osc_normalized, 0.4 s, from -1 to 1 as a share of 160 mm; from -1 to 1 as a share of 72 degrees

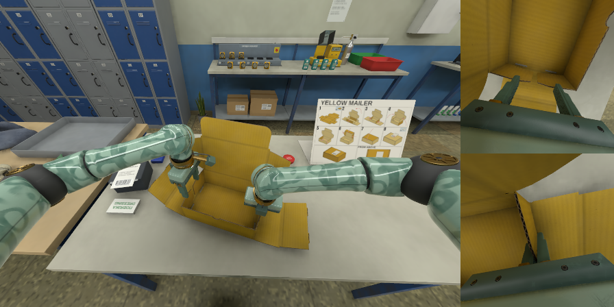R 448 -73 797, 13 -2 -99, -17 -99 0, 3. L 483 178 869, 1 0 -100, -98 22 -1, 69. Base. Head 5 43. Camera 168 7 1323, 74 7 -67, 9 -100 0

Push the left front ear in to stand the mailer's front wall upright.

[0.002, 0.001, 0.004, 0.000, 0.006, 0.001, 0.91, 0.000, 0.000, 0.000, 0.000, 0.000, 0.000, -0.30, 0.000, 0.000, 0.000, 0.000, 0.000]
